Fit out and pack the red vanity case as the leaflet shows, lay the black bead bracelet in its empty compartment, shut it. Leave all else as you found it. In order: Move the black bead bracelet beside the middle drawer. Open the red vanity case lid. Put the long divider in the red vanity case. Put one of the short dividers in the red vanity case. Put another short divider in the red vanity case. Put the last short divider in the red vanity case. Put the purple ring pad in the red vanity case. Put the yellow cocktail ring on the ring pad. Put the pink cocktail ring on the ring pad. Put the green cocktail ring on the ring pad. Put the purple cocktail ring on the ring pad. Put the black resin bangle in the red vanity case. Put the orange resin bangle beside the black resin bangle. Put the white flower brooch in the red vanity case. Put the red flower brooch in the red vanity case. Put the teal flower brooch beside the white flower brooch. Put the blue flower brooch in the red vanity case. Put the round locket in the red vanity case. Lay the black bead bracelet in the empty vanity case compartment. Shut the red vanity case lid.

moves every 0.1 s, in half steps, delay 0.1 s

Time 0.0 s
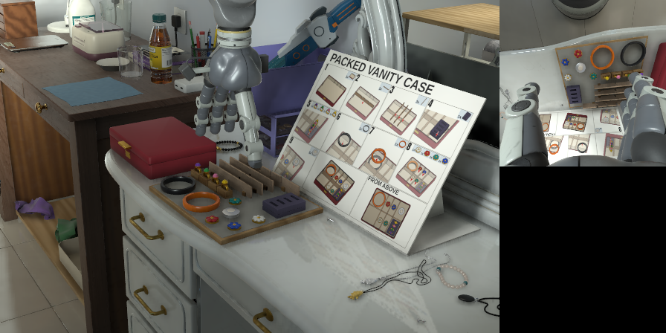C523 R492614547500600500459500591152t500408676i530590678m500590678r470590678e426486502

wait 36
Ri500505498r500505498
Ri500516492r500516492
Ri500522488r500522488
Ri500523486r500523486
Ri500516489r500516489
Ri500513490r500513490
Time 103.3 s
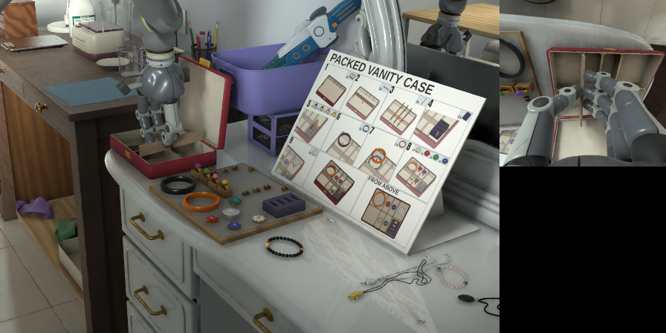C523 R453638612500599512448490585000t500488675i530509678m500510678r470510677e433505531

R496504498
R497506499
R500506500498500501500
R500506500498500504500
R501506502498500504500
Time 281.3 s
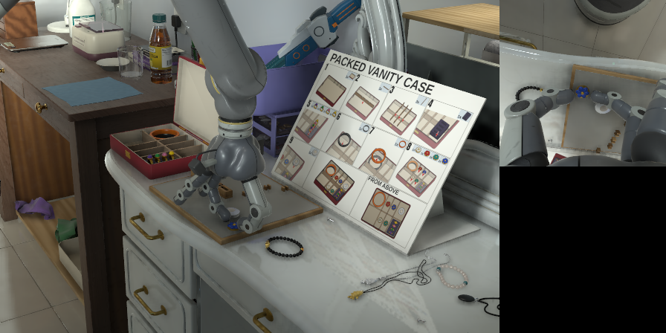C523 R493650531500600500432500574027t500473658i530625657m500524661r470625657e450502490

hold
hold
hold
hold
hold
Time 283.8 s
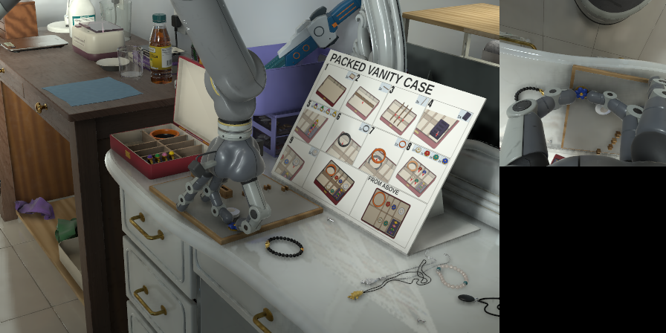C523 R493650531500600500432500574017t500477658i530614665m500517660r470615665e450502490

Ri500493505r500494504
hold
Ri500493504
R500500500i500496503r500495503
R500492500
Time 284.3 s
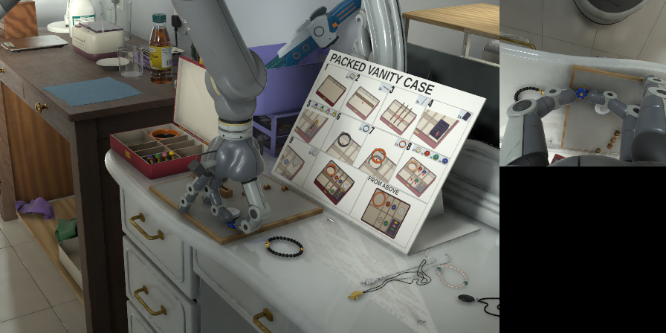C523 R493649531499600501433499574017t500477658i530609669m500517660r470611668e450502489

R502486499i500496503r500495503
R501482502i500501499r500496502
R499476503i500503498r500496502
R500464500
R499454498i500499500r500496502
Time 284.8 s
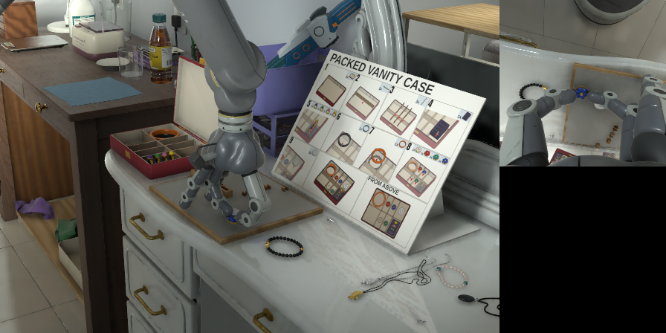C523 R493644531500600500432500574017t500477658i530610669m500517660r470604672e446498488

R500448500i500501499
R500456500i500500499
R500478500i500497502
hold
Ri500494503
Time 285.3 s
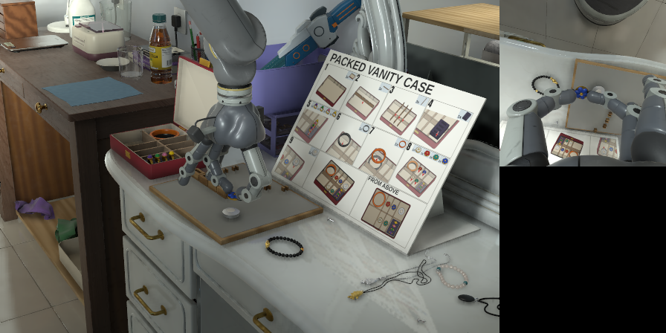C523 R493634531500600500432500574017t500477658i530609669m500517660r470600674e442494486

R500500500i500497501
hold
Ri500497502
hold
hold
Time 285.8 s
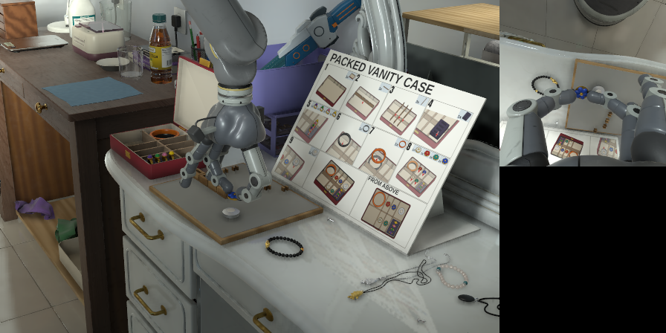C523 R493634531500600500432500574017t500477658i530603672m500517660r470600674e442494486

hold
hold
hold
hold
hold
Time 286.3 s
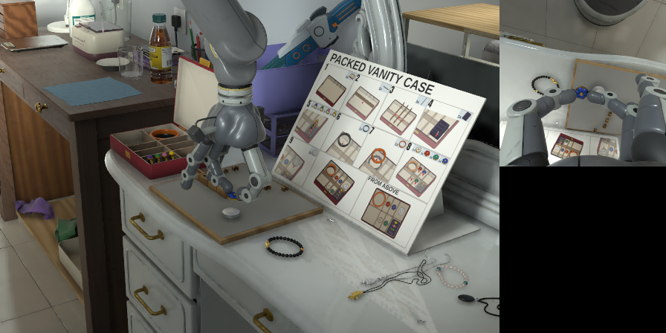C523 R493634531500600500432500574017t500477658i530600674m500517660r470600674e442494486

hold
hold
R499500506
R490498531
R480498562503502501500
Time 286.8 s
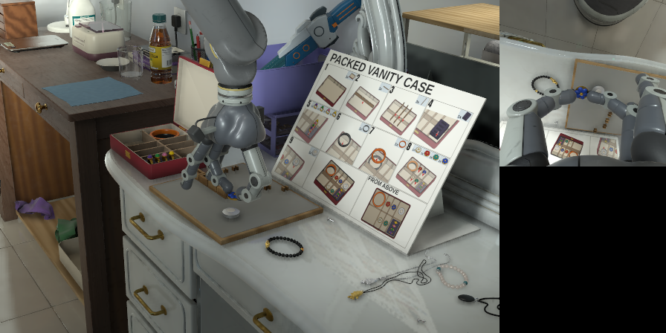C523 R493634532500600500433500574017t500477658i530600674m500517660r470600674e442494486

R473498584504502502500
R471498592503502505500
R471498595505502504500
R471498595504502502500
R469496594504502502500
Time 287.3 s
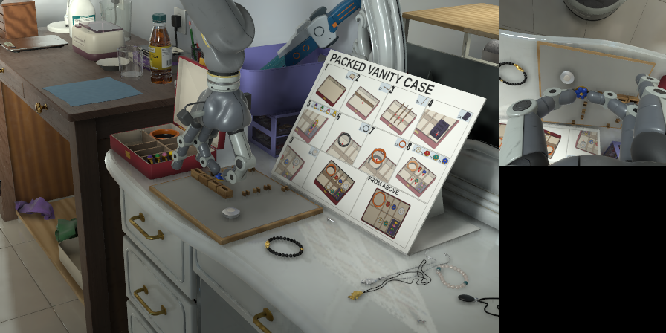C523 R486634554497600503434496575017t500477658i530600674m500517660r470600674e443496496

R469496594504502502500
R472498594505502504500
R471498595
R469498594504500502500
R471496595507502503500
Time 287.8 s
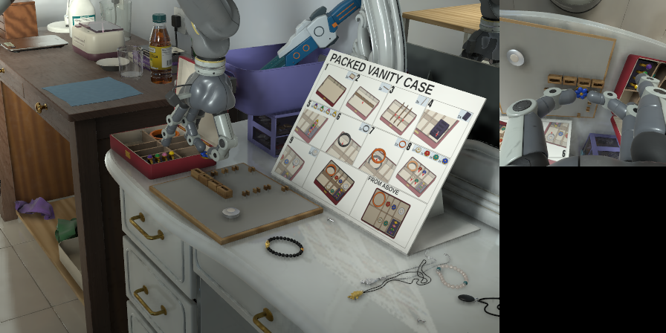C523 R477633580495600506436492576017t500477658i530600674m500517660r470600674e443502510

R471498592
R469498594504502502500
R468498595505502504500
R471498592505502504500
R475506587504502502500
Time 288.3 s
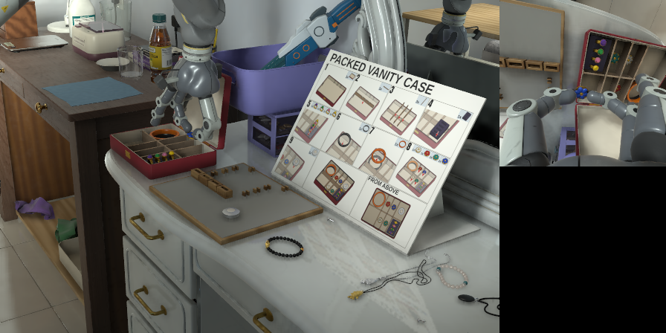C523 R468632607492599509438487577017t500477658i530600674m500517660r470600674e443510524

R475518577506502501500
R484536547
R495546518
R501530504
R500510500
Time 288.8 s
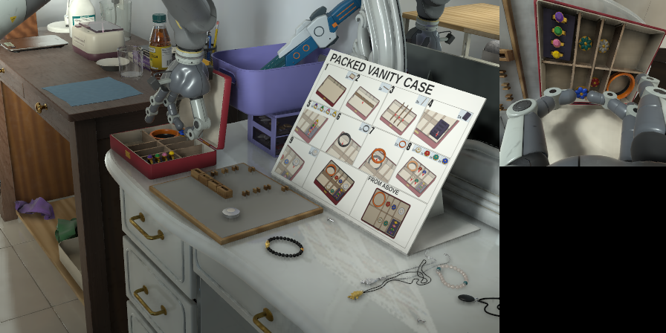C523 R463641624490599512439485578017t500477658i530600674m500517660r470600674e442521536

hold
hold
hold
hold
hold
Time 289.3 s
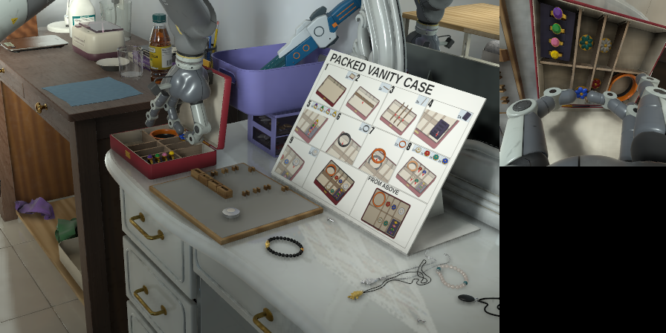C523 R463641624491599512439484577017t500477658i530600674m500517660r470600674e443520536

hold
hold
hold
hold
hold
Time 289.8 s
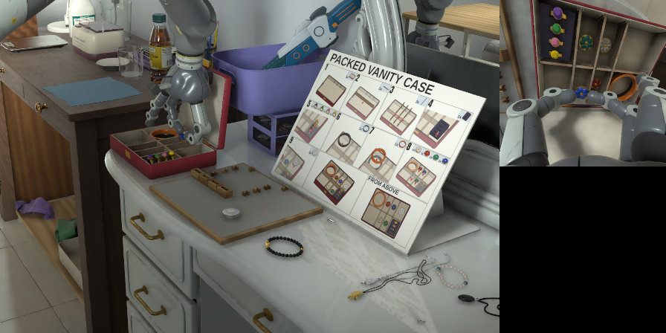C523 R463641624491599513439484577017t500477658i530600674m500517660r470600674e443520536

Ri500500499m500495499
hold
hold
R499512498
R497524499
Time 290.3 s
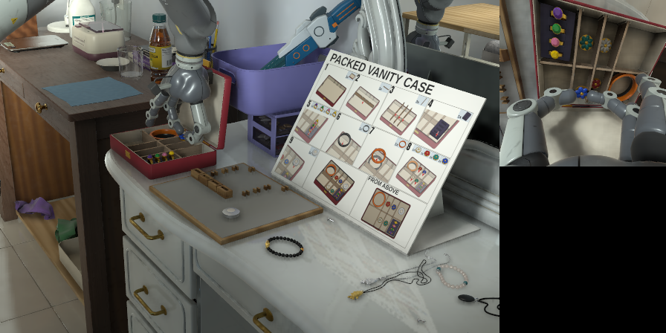C523 R463641624491599513439484577017t500477658i530600674m500517661r470600674e443520536

R498518501
R500506500
hold
hold
hold
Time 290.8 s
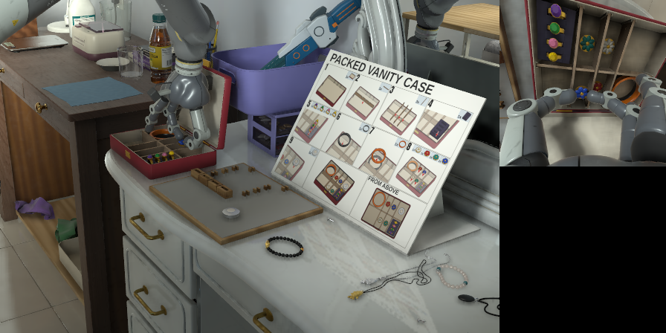C523 R463644624491599513439484577016t500477658i530600673m500518662r470600674e443522536

hold
hold
hold
hold
hold
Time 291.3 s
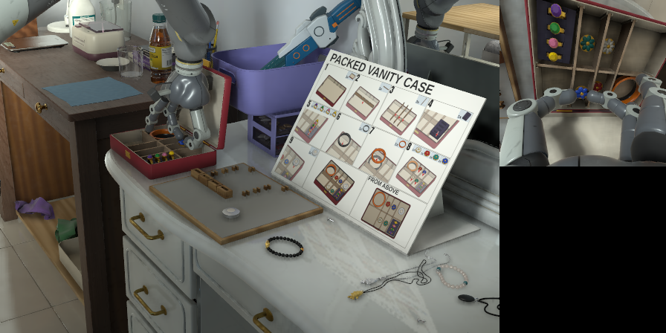C523 R463644624491599513439484577016t500477658i530600673m500518662r470600674e443522536

Rm500494497
hold
hold
hold
hold
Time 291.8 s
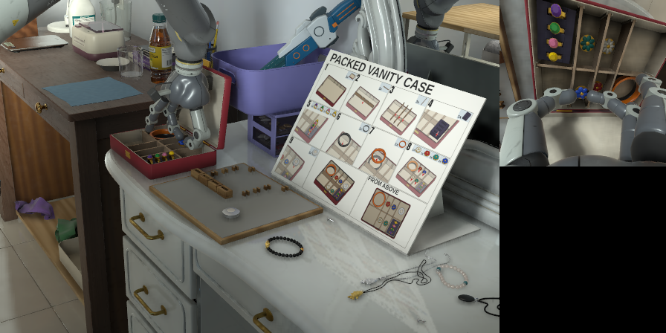C523 R463644624491599513439484577016t500477658i530600673m500517661r470600674e443522536

hold
hold
hold
hold
hold
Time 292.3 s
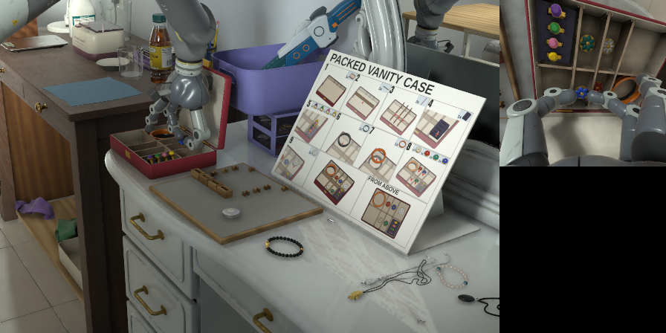C523 R463644624491599513439484577016t500477658i530600673m500517661r470600674e443522536

hold
hold
hold
hold
hold
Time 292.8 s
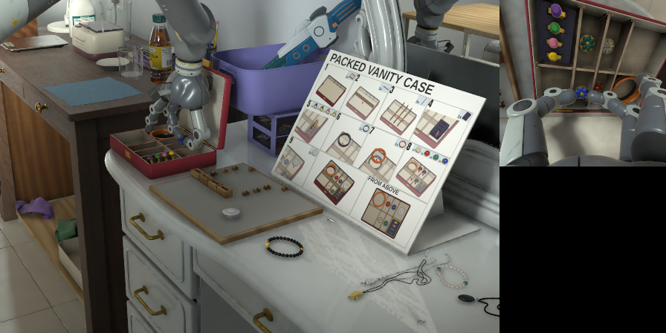C523 R463644624491599513439484577016t500477658i530600673m500517661r470600674e443522536

hold
hold
hold
hold
hold
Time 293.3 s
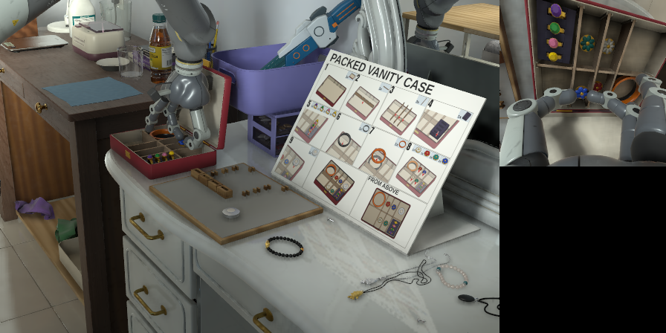C523 R463644624491599513439484577016t500477658i530600673m500517661r470600674e443522536

hold
Rt500503499
Rt500501500m500498499
Rt500499500m500501500
Rt500498500m500502500
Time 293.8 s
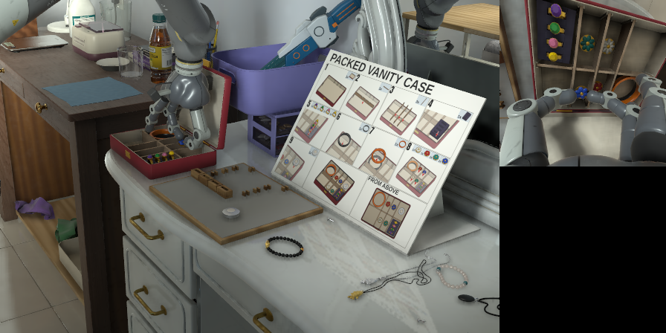C523 R463644624491599513439484577016t500477658i530600673m500517661r470600674e443522536

Rt500496500m500504500
Rt500491500i500510494m500511499r500510494
Rt500493499i500514491r500516490
Ri500515491r500518488
Ri500511493r500514490
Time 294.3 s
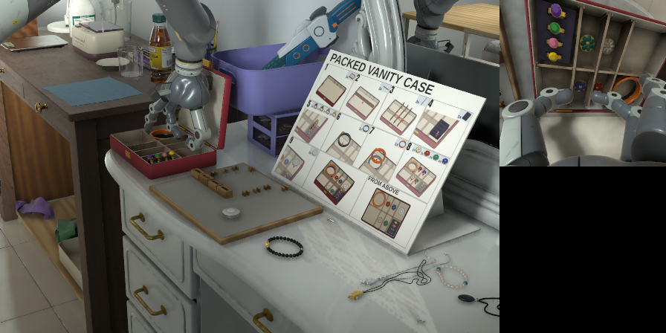C523 R463644624491599513439484577032t500471658i530608669m500526661r470608669e443522536

Ri500509494r500509493
Ri500508494r500506495
Rt500500501i500506495
hold
hold
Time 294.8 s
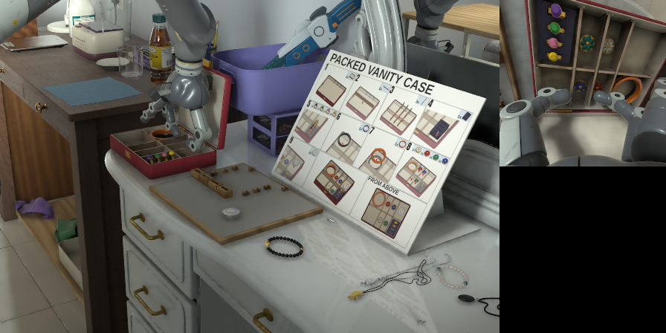C523 R463644624491599513439484577037t500469658i530624658m500529660r470624658e443522536

R500498500i500503497
R499482498
R495460496
R477438484
R460426467498498501500
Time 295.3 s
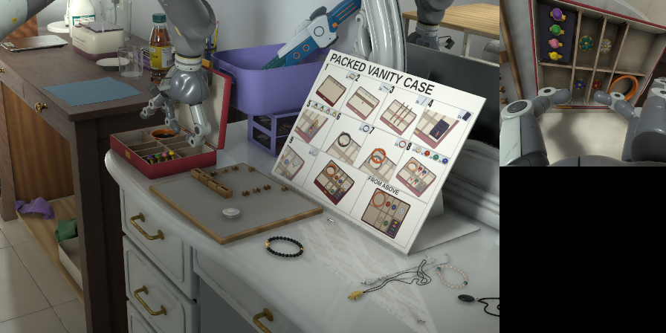C523 R462640624491599513439484577036t500469658i530622659m500529660r470624657e442519535

R475438435497498499500
R506460406496496498500
R535480391493494497500
R550494388493494497500
R554502388493494497500
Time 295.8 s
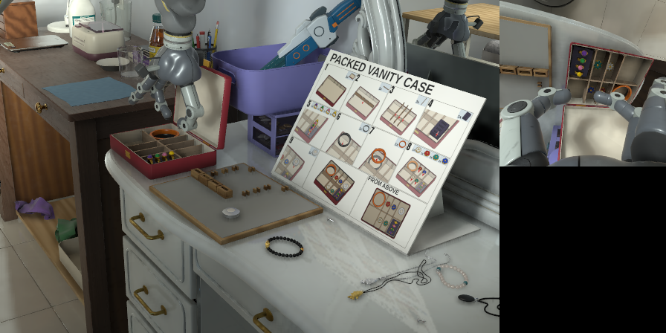C523 R461626604493599510436487576037t500469658i530622659m500529660r470624657e438502520

R557502388493494497500
R557502388493494497500
R557502388492494496500
R555502390494496495500
R555502392494496495500
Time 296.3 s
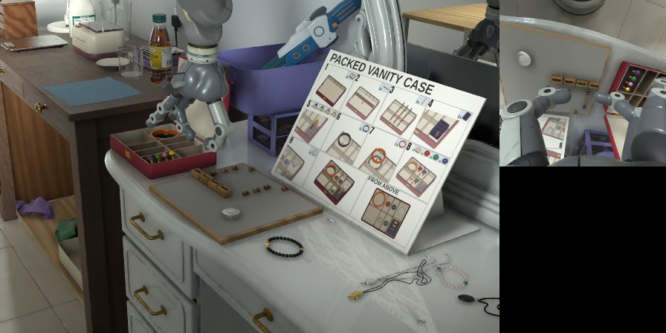C523 R477627573496600505431494572037t500469658i530622659m500529660r470624657e439495504

R555506392492494496500
R552514399493494497500
R536532429496496498500
R516552467
R504542492
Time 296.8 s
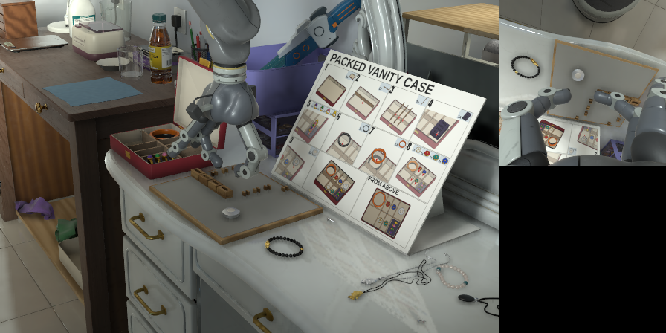C523 R491631545499600501427499569037t500469658i530622659m500529660r470624657e441494492

hold
hold
hold
hold
hold
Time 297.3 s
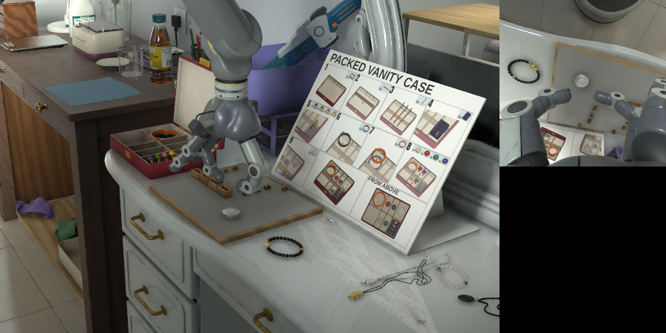C523 R491636544500600500427500569037t500469658i530622659m500529660r470624657e444497493

R500500500
hold
hold
hold
hold
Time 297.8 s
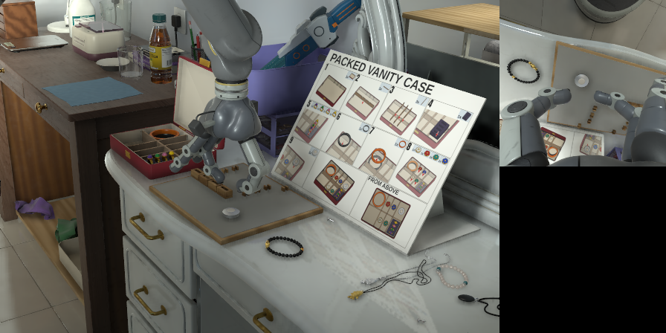C523 R491636545500600500427500569037t500469658i530622659m500529660r470624657e444497493

hold
hold
hold
hold
R499522498
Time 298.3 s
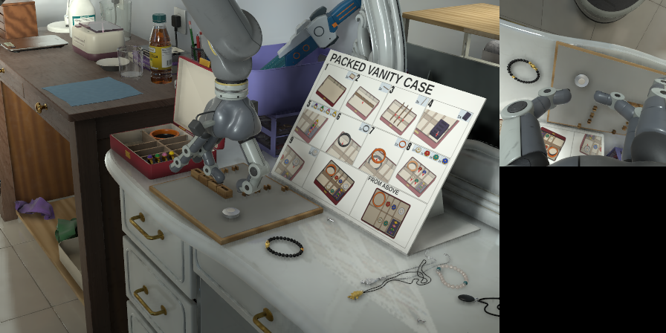C523 R491636545500600500427500569037t500469658i530622659m500529660r470624657e444497493

R501544497
R502550499
R502544499
R499534498
R500522500
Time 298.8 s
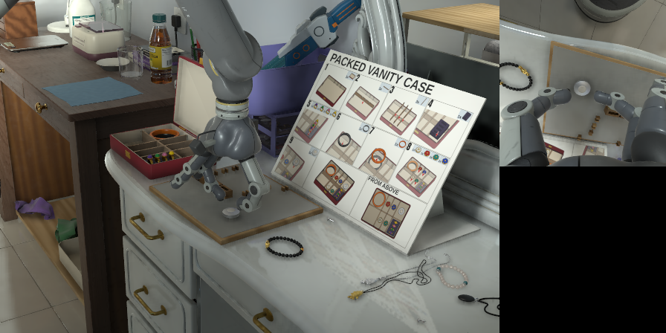C523 R491647544499600500427500569037t500469658i530622659m500529660r470624657e450503496

hold
R500502500
hold
hold
hold
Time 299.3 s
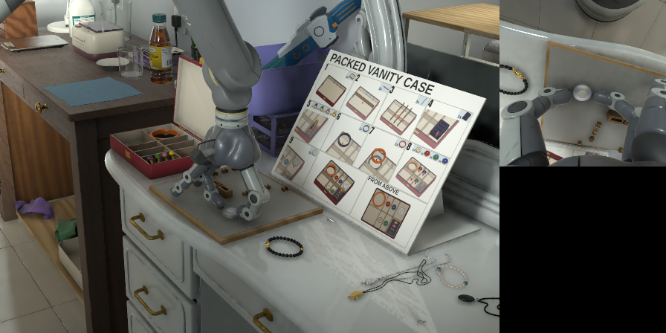C523 R491649544500600500427500569037t500469658i530622659m500529660r470624657e450504497

hold
hold
hold
hold
hold
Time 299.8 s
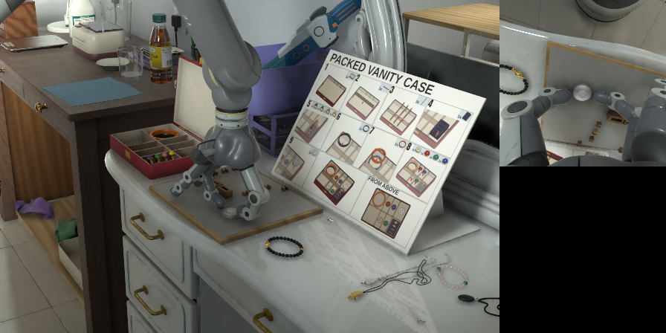C523 R491649544500600500427500569037t500469658i530622659m500529660r470624657e450504497

hold
hold
hold
Rt500502500i500502498m500498500
Rt500505500m500494500
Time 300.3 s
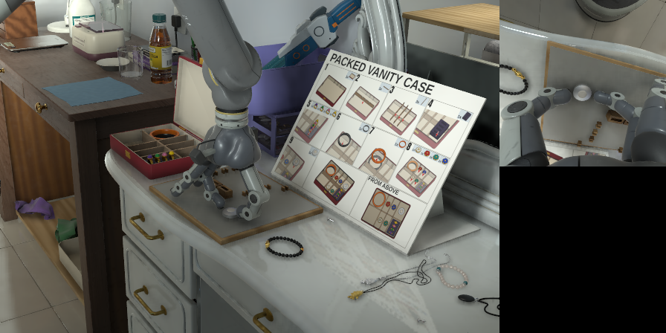C523 R491649544500600500427500569036t500469658i530622659m500529660r470624657e450504497

hold
Rt500504500i500503497m500494500
Rt500503500m500494500
Rt500503500m500495500
Rt500503500m500494500
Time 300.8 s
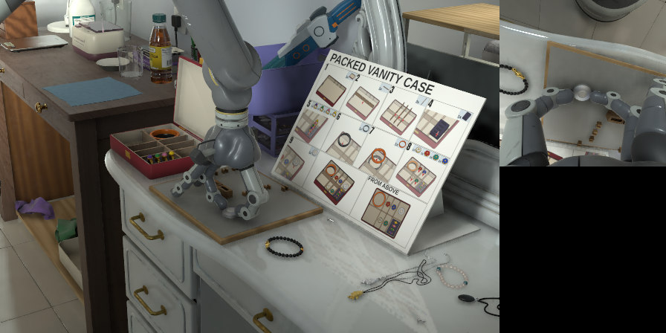C523 R491649544500600500427500569024t500474658i530621660m500521661r470624657e450504497

Rt500500499i500503497m500497498r500499501
Rt500501497i500499500m500494496r500494505
Ri500496503r500493506
Rt500505498i500495504m500494497r500492506
Ri500497502r500492506
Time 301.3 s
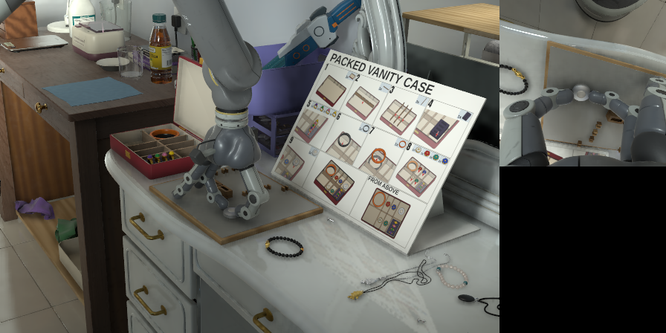C523 R491649544500600500427500569024t500472658i530614666m500520660r470619662e450504497

Ri500499501r500492506
Rm500494498r500492505
Ri500501500r500492505
R500496500
R500490500t500504498r500493504
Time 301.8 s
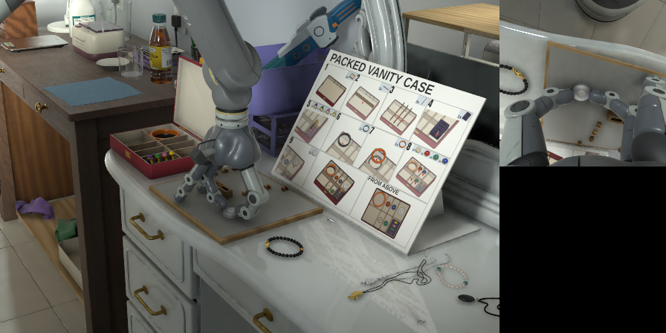C523 R491649544500600500427499569023t500474658i530611668m500520661r470609669e450504497

R500486500i500497502m500493497
R500482500i500496503r500495503
R500478500
R499468498
R500456500i500502498
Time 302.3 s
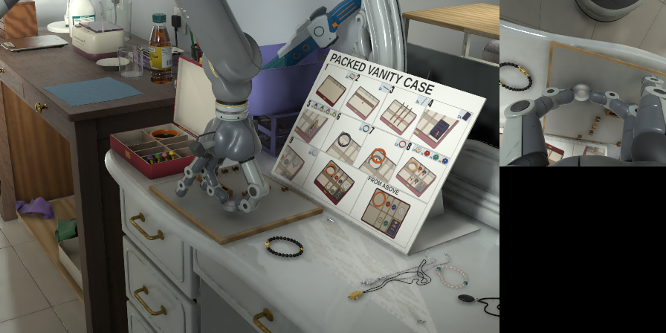C523 R491645544500600500427500569023t500474658i530608670m500521661r470601673e448501495

R500448500
R500452500
R500474500i500497502
R500492500i500494503
hold
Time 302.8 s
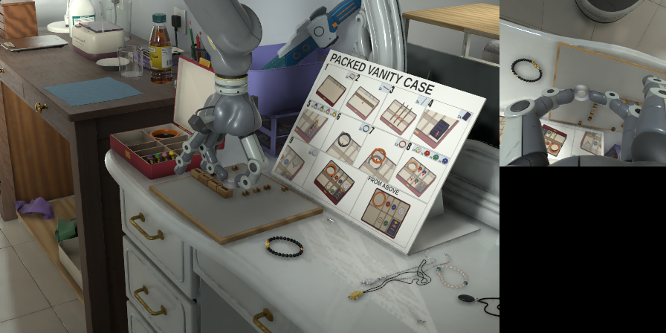C523 R491633544500600500427500569023t500474658i530608670m500521661r470601674e443495493

hold
Ri500496502
hold
hold
hold
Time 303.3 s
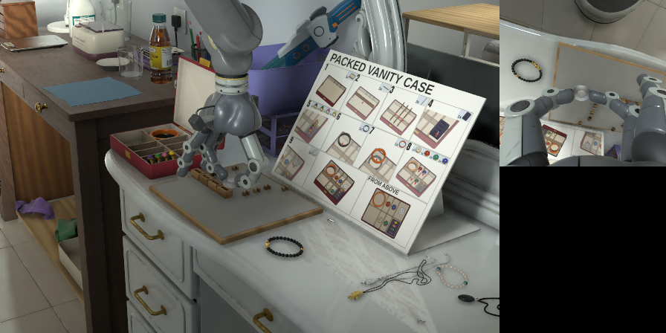C523 R491633544500600500427500569023t500474658i530601673m500521661r470601674e443495493

hold
hold
hold
R500500500
hold
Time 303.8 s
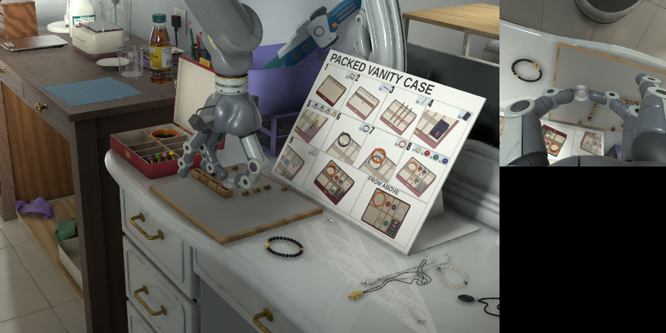C523 R491633544500600500427500569023t500474658i530600674m500521661r470601674e443495493

hold
hold
hold
hold
hold
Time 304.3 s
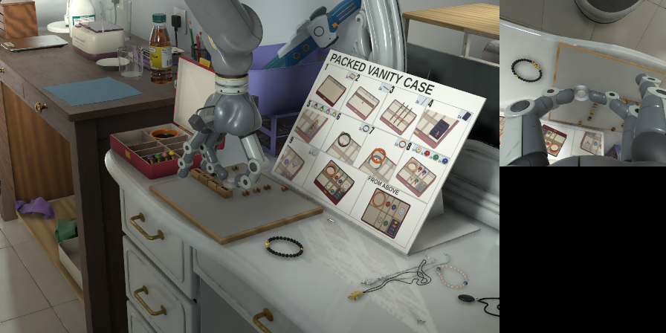C523 R491633544500600500427500569023t500474658i530600674m500521661r470601674e443495493

R490498531500504500500
R480498562503506501500
R473498581503508501500
R472496590502510503500
R470496591502508503500
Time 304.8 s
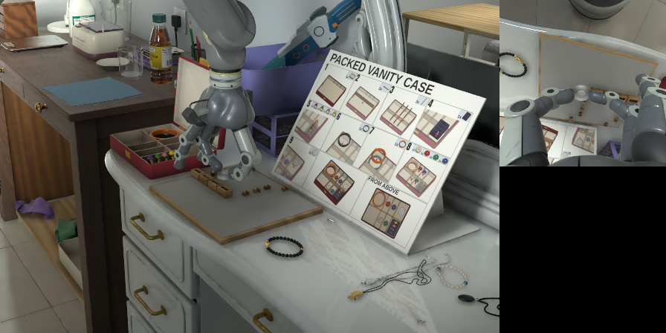C523 R488633556499600501430498572023t500474658i530600674m500520661r470600674e443497498

R471496592504508502500
R469496594504510502500e503518539
R470496591504510502500
R470498591504508502500
R470496591504508502500
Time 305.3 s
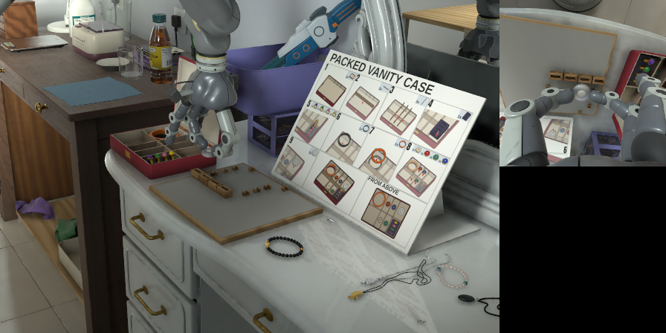C523 R478632584497600504438495578023t500474658i530600674m500520661r470600674e443503514

R470496591504510502500
R472498590506510501500
R473508584506508501500
R475518573504506502500
R486534546504504502500
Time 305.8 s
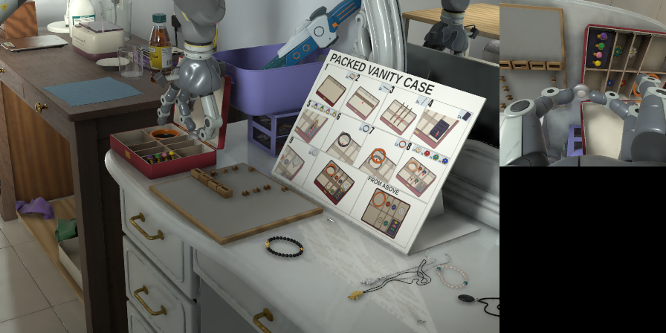C523 R470632607495600507445491583023t500474658i530600674m500521661r470600674e441509526

R495544518
R499530503
hold
hold
hold
